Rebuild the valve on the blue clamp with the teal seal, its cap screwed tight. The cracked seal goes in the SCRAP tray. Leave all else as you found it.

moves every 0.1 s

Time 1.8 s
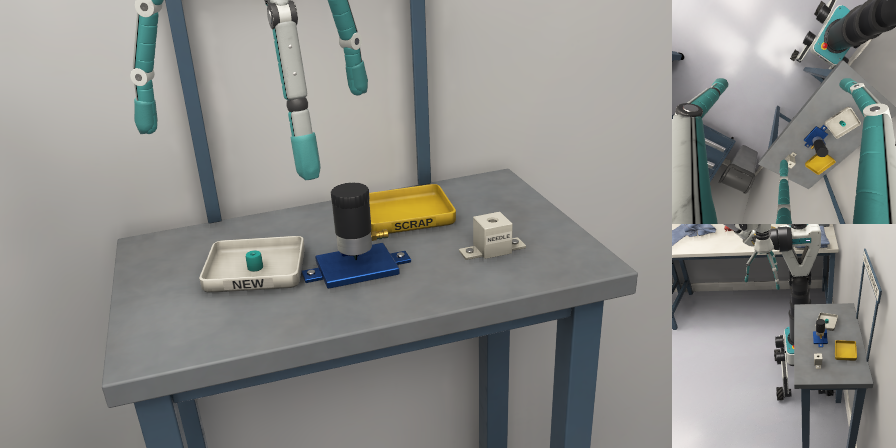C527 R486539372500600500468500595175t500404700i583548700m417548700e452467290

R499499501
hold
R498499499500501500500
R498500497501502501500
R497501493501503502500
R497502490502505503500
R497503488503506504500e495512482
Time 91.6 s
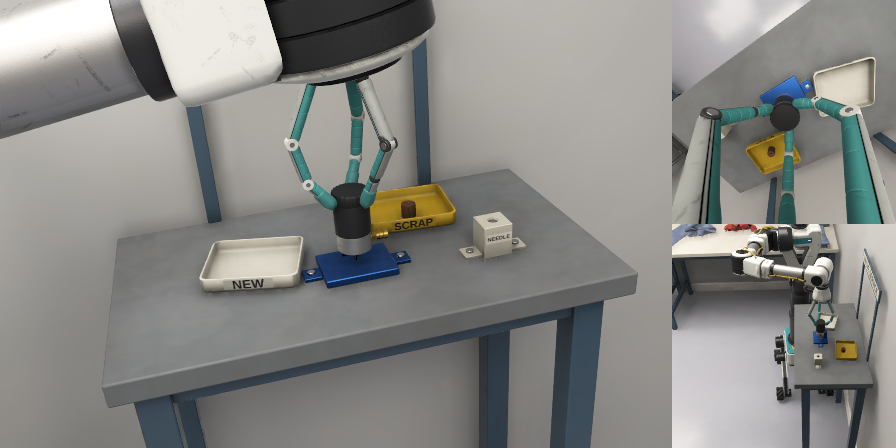C527 R497586439500600500432500573037t500476698i525506698m484519698e498513350

hold
Ri453499483m524462484
Rt500519494i465494488m523475488
R497498501500496500500t500506498i488499497m507490497
R497498501500490500500t500499500i501500500m499500500
R497498501500488500500t500499500i501501500m499500500
R498497501500489500500
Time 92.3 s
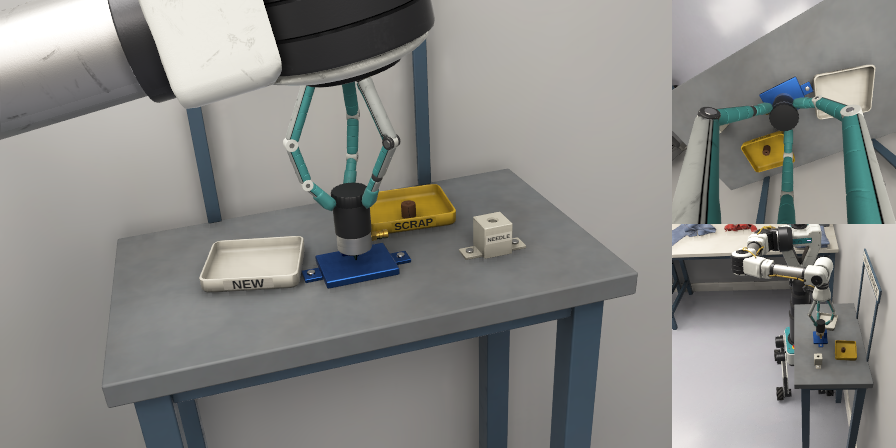C527 R497586439500600500425500566042t500473698i527507699m481520699e498513350

R498492501500493500500t500501500i500501500m501500500
R498484501t500497500i503502500m498502500
R498472501t500490500i506507500m489502500
R499461500t500488501i505509500m488500500
R499451500t500495501m492498500
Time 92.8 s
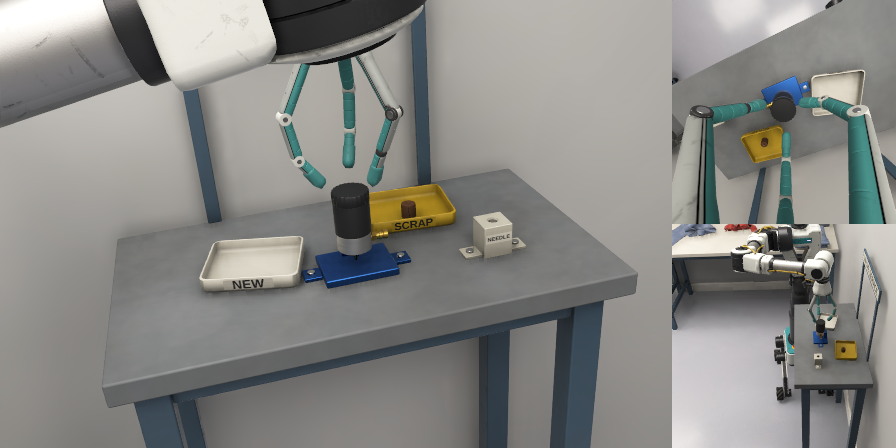C527 R497577439500600500422500563060t500462699i532515699m470521699e497510350

R499445500t500500501i500504501
R498448501
R498455501m500499500
R499470501
hold
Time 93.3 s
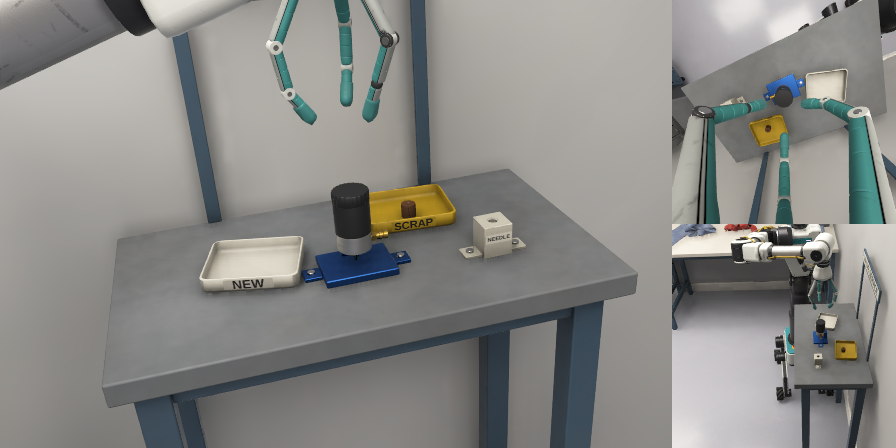C527 R497560439500600500422500563060t500464699i532518700m469519699e495501351

hold
hold
hold
hold
hold
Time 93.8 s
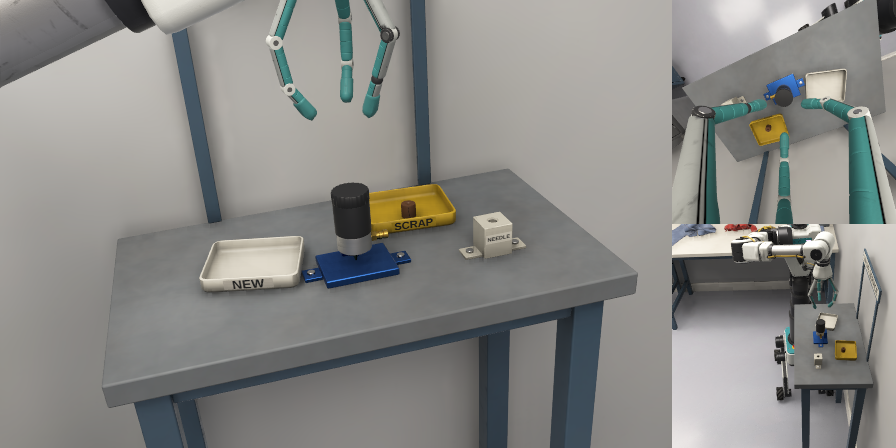C527 R497558439500600500422500563060t500464699i532518700m469519699e494500352

hold
hold
hold
hold
hold
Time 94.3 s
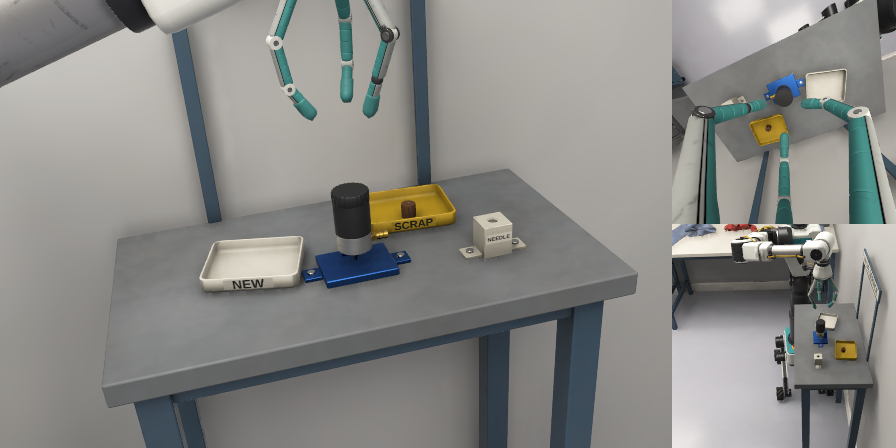C527 R497558439500600500422500563060t500464699i532518700m469519699e494500352

done
